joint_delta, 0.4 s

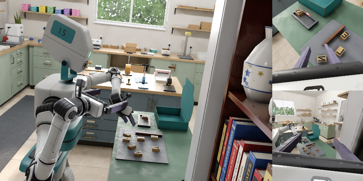R joints 21 59 48 112 -48 88 -8, 330 -317 1330, 47 88 -7, 87 -48 -13, 128. L joints 100 54 -109 137 -121 106 136, 398 322 957, 36 51 -78, 81 -58 0, 56. Torso joints 372. Base. Camera 449 -1414 1704, -2 96 -29, 99 5 10

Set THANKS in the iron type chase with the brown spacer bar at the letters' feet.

R498496502502499502499500 L472441490511490500553500 T502 B500500500
